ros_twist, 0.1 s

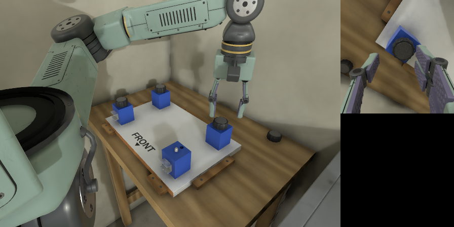R 654 -33 130, 1 0 -100, -39 92 0, 56. Base. Camera 214 -207 410, 65 54 -54, 63 -78 -2

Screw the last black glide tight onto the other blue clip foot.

twist: {linear: {x: 0.158, y: -0.129, z: -0.013}, angular: {x: 0.05, y: -0.10, z: -0.76}}
gripper: {position: 0.056}
cmd_vel: {linear: {x: 0.000, y: 0.000}, angular: {z: 0.00}}
